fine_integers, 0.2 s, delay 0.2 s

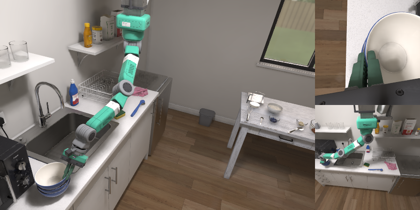R -752 108 1033, -56 24 -80, 0 96 29, 4. Base. Camera -1411 -348 1897, 86 8 -51, 16 -98 10
-75213,10772,103251,1076,-25281,-3697,390,0,0,0

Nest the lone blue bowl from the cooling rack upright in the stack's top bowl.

-75219,10768,102466,1098,-25265,-3775,0,-4,1,0
